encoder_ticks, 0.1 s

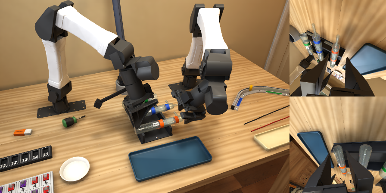R joints 50 9 106 45 92 -44, 320 -45 76, 24 24 -94, -96 -4 -26, 47. L joints 20 25 87 78 56 -66, 344 133 82, -32 -48 -82, 93 2 -37, 51. Camera 895 -179 617, -77 23 -59, 29 96 -1
2619,2155,3252,2560,3095,1543,47,2271,2327,3033,2941,2684,1293,51

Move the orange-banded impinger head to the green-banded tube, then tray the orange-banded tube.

2619,2174,3276,2517,3094,1536,44,2275,2336,3059,2920,2655,1324,46
